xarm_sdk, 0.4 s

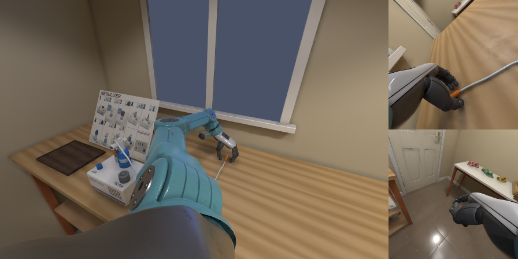R 384 -438 142, -2 37 -93, 96 -26 -12, 0, tips 33 78 94, 28 110 121, 5 40 64. L 281 714 16, -1 -1 -100, -94 35 0, 32, tips 15 -23 125, 24 -70 125, 7 -70 125. Base. Head 85 28. Camera 75 91 516, 8 88 -47, 100 -9 0
right.set_servo_cartesian([384.1, -437.6, 142.0, -172.3, -20.7, 72.3])
right.set_gripper_position(0)
right.move_thumb(32.8, 77.9, 94.0)
right.move_index(28.5, 109.6, 120.9)
right.move_middle(5.0, 39.8, 63.8)
left.set_servo_cartesian([280.6, 714.4, 15.8, 179.7, -0.5, -110.5])
left.set_gripper_position(285)
left.move_thumb(14.8, -23.1, 124.6)
left.move_index(24.1, -70.5, 125.1)
left.move_middle(6.7, -70.0, 125.5)
base.move(0.0, 0.0, 0.0)
head.move(84.9, 28.1)

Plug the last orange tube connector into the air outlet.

right.move_thumb(32.8, 77.8, 94.0)
right.move_index(28.3, 110.2, 121.0)
right.move_middle(5.0, 39.8, 63.7)
left.set_servo_cartesian([280.6, 714.3, 15.9, 179.7, -0.5, -110.5])
left.set_gripper_position(138)
left.move_thumb(14.9, -32.5, 124.6)
left.move_index(24.1, -63.4, 125.1)
left.move_middle(6.7, -60.0, 125.5)
base.move(-0.1, 0.1, 0.0)
